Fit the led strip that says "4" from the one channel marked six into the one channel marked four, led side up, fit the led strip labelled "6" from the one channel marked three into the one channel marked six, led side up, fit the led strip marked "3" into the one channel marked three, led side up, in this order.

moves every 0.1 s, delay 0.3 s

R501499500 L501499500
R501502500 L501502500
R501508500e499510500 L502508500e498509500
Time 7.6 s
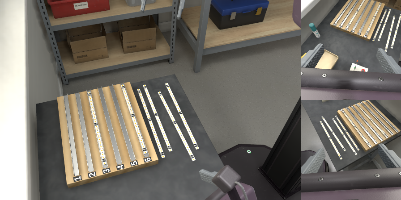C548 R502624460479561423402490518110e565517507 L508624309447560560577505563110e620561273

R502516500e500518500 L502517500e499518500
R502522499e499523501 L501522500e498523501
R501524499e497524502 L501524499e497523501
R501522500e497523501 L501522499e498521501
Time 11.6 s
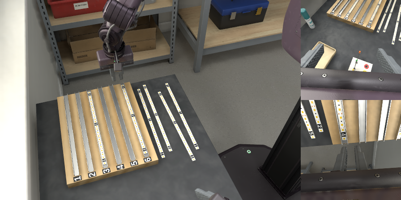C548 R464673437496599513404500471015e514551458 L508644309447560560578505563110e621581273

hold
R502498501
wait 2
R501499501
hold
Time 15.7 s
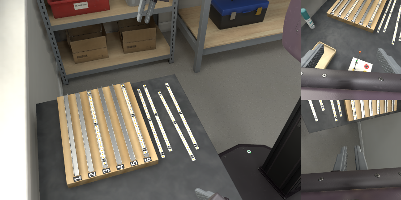C548 R488625452472595487407469480015e560553514 L508644309447560560578505563110e620581273

R505496492499497502500e495511501
R505497494499497501500
R504498496
hold
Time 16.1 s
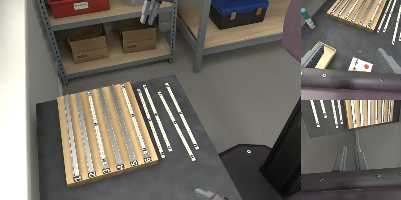C548 R491623447470594483409466475015e560558515 L508644309447560560578505563110e620581273

hold
hold
hold
R501501500
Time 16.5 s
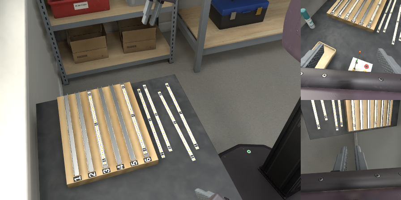C548 R492622445469593481411465472015e560559515 L508644309447560560578505563110e620581273

R499503499499501499500e493508500
R498507497497501498500e491514500
R497510496496502496500e489514499
R496514495495502495500e487517498
R495518493495502494500e485520498
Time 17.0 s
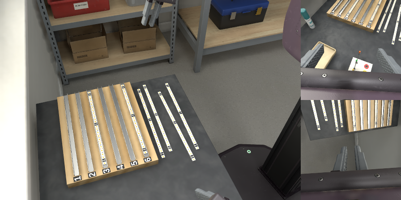C548 R491623445470593480410466474015e559560515 L508644309447560560578505563110e620581273

R495520490495502493500e481521495
R495524488495502492500e478522493
R495527485496501492500e477521490
R496529483497500492500
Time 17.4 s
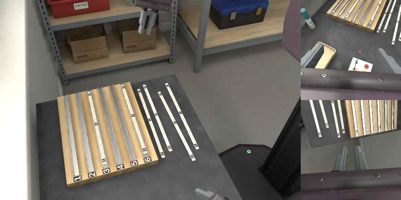C548 R489629442476594475407470478015e555567515 L508644309447560560578505563110e620581273

R497530483499500491500e474520485
R496530483500499492500e471515481 Le497499500
R496530483502498493500e470511479
R495528485505497494500e469508475
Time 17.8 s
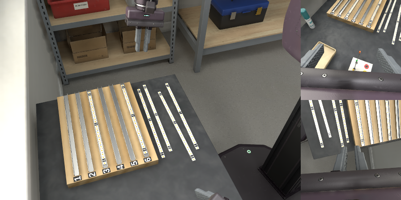C548 R487643435490595469403483481015e546575511 L508644309447560560577505563110e620581273

R495527489507497495500e471503474
R492524494509497497500e473497473
R490520499510497499500e475494473
R487516504511497500500e478492473
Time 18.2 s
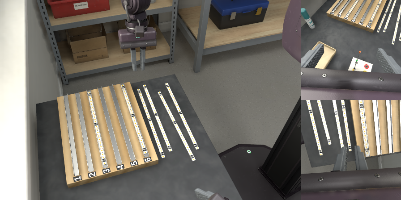C548 R484657428502596474403495477015e534581502 L508645309447560560577505563110e621582273

R485511508511497501500e480490473 Le497500501
R483506510511498502500e483487475
R482502512511499503500e486487477
R481499514511499504500e488486478
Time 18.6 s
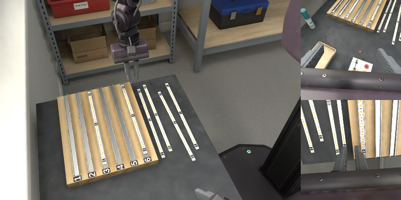C548 R478665428504599489404501472015e523578491 L508644309447560560577505563110e621582273

R482496514510499504500e490488480
R485494512508499504500e492490483
R489495510506500503500e495492488
R492495507504500502500e496495490
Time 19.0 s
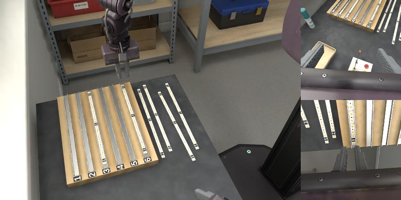C548 R471666433501600503404502471015e518573482 L508645309447560560577505563110e621582273

R496497504e497498493
hold
hold
hold
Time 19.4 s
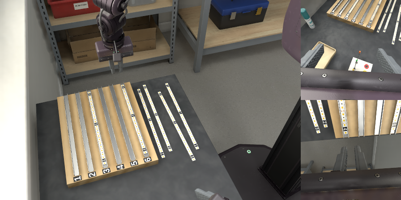C548 R465664437496599513405500470015e516569477 L508645309447560560578505563110e621582273

hold
R502505500
R502511499
R501518499
R500521499
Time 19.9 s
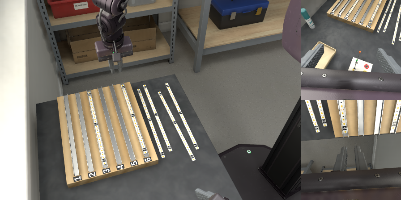C548 R464664437496599513405500470015e516568477 L508644309447560560578505563110e621582273

R501517500
R501510500500500501500
R502504500
hold
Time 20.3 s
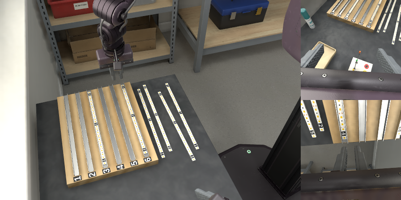C548 R464672437497599513405501470015e515572475 L508644309447560560578505563110e621582273

hold
hold
R500503502
R500507503
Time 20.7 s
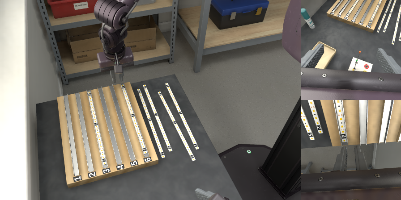C548 R465675437496599513405500470015e514573475 L508644309447560560578505563110e621582273

R501508502
R501507499
R502504496
R503500493
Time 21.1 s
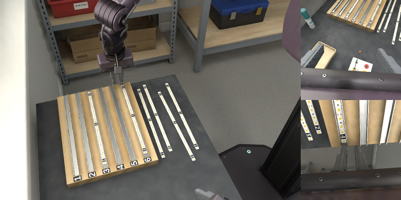C548 R464677438496599513405500470015e514573475 L508644309447560560578505563110e621582273

R504498491
R504499491
R504499491501500500500
R504499490502500501500
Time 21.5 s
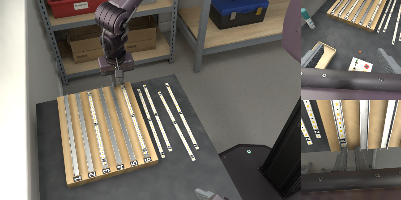C548 R465679436496599513405500470015e514574473 L508644309447560560578505563110e621582273

R504499489502500501500
R505499489502500501500
R505499489502500501500
R504499490
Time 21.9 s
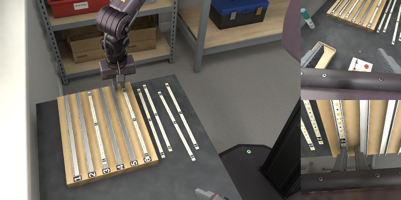C548 R466678431495599516405500470015e513575470 L508644309447560560578505563110e621582273

R504500490502500500500
R505500490
R504499490502500501500
R504499490
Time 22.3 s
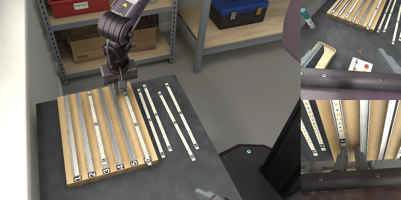C548 R468678427494598518405500470015e512575466 L508644309447560560578505563110e621582273

R504499490501500501500
R505499489
R505499489502500500500
R504499490
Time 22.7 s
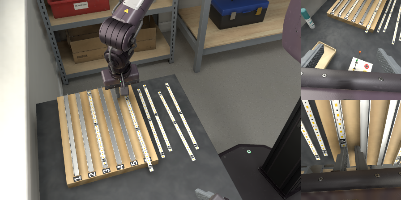C548 R469678422493598521405500470015e510575462 L508644309447560560578505563110e621582273

R504499489
R505500487
R505499487
R505499487
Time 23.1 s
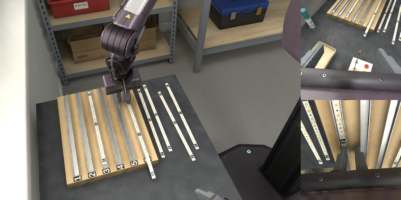C548 R471678417493597523405500470015e510575457 L508644309447560560578505563110e621582273

R505499487
R505499487500500501500
R505499487
R505500487
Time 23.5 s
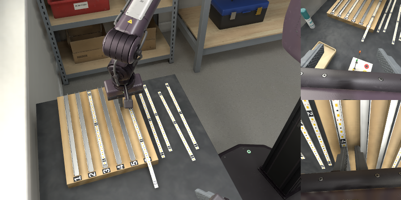C548 R472678412493597523405500470015e509576453 L508644309447560560578505563110e621582273

R505500487e500499483 Le496500501
R506499486500500500500e500496481 Le496499501
R505499486e500494481
R505499488
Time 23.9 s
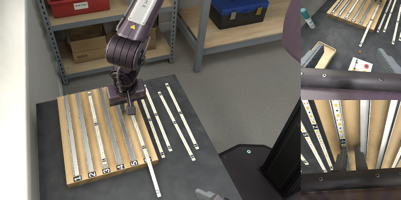C548 R474678405493597523405500470015e509577448 L508644309447560560578505563110e621582273

R504499489
R504500490
R503499496
R501498503
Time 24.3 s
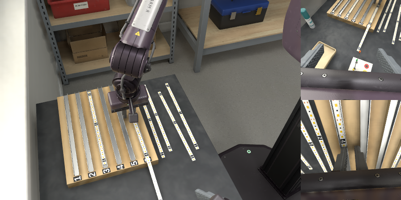C548 R476678399493597523405500470015e509574442 L508645308447560560578505563110e621581273

R499493508
R498488509
R500485502497500499500
R504484493493500498500
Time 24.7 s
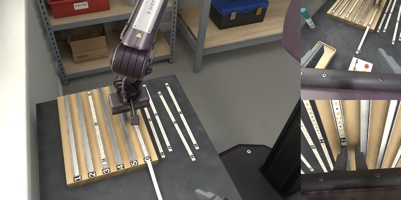C548 R477678398493597523405500470015e509574440 L508645308447560560578505563110e621581273

R508489485488500496500
R510495479484500495500
R510498475482500494500
R510499475482500494500
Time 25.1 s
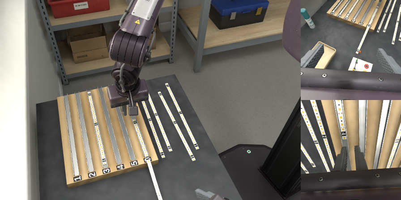C548 R477672396495599516405500470015e509571445 L508644308447560560578505563110e621581273

R511499476482500495500
R511498476482500495500
R511498475482500494500
R510498475482500494500
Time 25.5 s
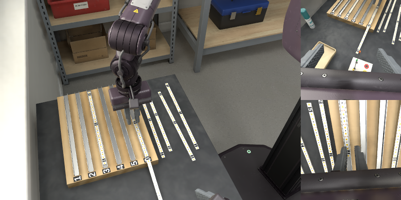C548 R482671386503599490405500470015e509573454 L508644309447560560578505563110e621581273

R510498476482500495500
R510498477482500495500
R510498476482500495500
R511499476482500495500
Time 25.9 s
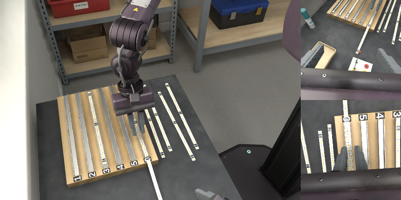C548 R485670376511594467405500470015e510578461 L508644309447560560578505563110e621581273

R510499477482501494500
R509500478483501495500
R508501483486500496500
R506503489489500497500
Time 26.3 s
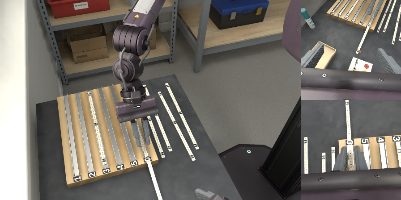C548 R490670364519579441405500470015e512585466 L508644309447560560578505563110e621581273

R504506494494500498500
R502508498
R501505500
hold
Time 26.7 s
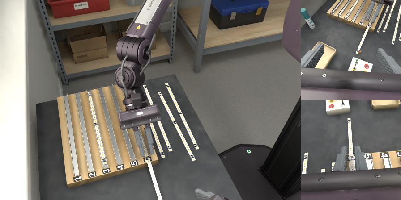C548 R493671357523565427404500470015e514592468 L508644309447560560578505563110e621581273

R501500501
hold
R501500500
R502502499
R502505499
R502507500
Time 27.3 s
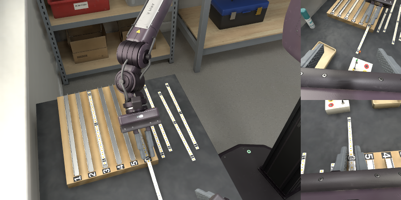C548 R493673357523564427405500470015e514594467 L508644309447560560578505563110e621581273

R501507500
R501505500
R501504500
R501502501
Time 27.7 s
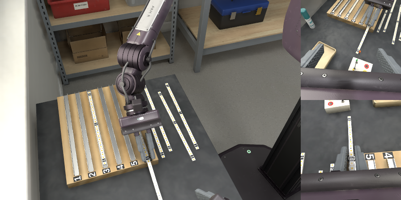C548 R493675356523564427405500470015e514595466 L508644308447560560578505563110e621581273

hold
hold
R501499500500500500485
hold
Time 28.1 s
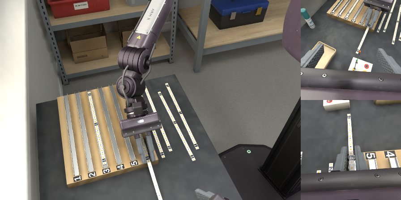C548 R493678356523564427405500470015e514596465 L508644309447560560578505563110e621581273

hold
R501499501
hold
hold
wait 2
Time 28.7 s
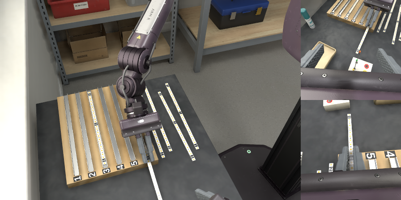C548 R493677356523564427405500470009e514596465 L508644309447560560578505563110e621581273

R501495501
R501489501
R501481501
R501475501
R500467500
